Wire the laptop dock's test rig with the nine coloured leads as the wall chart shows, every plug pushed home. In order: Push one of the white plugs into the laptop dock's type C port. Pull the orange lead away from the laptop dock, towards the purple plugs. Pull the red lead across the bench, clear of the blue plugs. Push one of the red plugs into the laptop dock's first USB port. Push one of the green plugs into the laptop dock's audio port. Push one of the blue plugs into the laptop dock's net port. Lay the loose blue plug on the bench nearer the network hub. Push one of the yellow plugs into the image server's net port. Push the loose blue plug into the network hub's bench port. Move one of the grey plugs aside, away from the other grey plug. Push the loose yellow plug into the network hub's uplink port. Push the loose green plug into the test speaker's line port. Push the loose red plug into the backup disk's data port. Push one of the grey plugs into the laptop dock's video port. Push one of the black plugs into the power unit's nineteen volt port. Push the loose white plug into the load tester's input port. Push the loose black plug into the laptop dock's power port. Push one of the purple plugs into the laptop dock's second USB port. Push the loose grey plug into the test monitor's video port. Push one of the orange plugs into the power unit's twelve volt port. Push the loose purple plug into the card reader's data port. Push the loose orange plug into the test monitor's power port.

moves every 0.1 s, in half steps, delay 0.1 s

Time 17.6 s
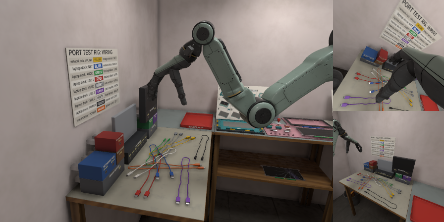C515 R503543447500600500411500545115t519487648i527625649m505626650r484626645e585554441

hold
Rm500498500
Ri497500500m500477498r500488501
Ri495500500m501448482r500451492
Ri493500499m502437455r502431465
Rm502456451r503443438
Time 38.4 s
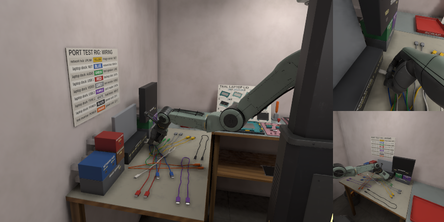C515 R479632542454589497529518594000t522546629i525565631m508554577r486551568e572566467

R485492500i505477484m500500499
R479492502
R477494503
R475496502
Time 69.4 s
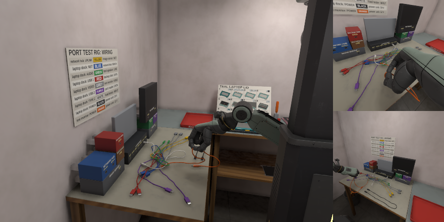C515 R532604463455586477454500589000t523547629i525561630m508554576r486552567e650587423

hold
R500500500
hold
hold
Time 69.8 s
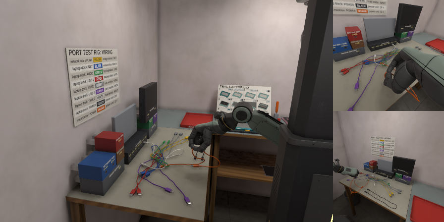C515 R532604463455586477454499589000t523547629i525561630m508554576r486552567e650587423

hold
hold
hold
hold
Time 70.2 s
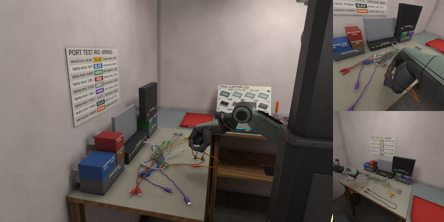C515 R532604463455586477454499589000t523547629i525561630m508554576r486552567e650587423

hold
hold
hold
hold
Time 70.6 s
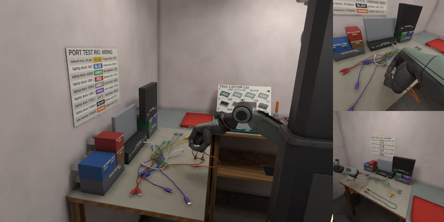C515 R532604463455586477454499589000t523547629i525561630m508554576r486552567e650587423

hold
hold
hold
hold
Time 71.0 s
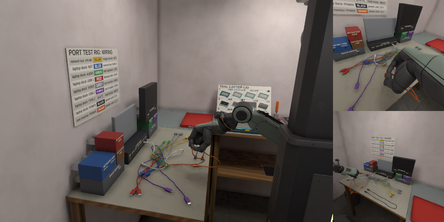C515 R532604463455586477454499589000t523547629i525561630m508554576r486552567e650587423

hold
hold
hold
R495502496500496500500
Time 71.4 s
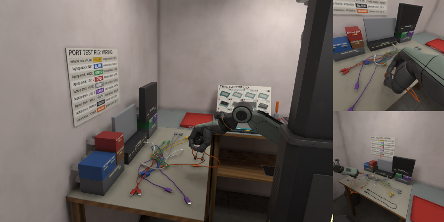C515 R532604463455586477454499589000t523547629i525561630m508554576r486552567e650587423

R487504490501492498500
R477508479501484498500
R464512469501474498500
R451516457502464496500
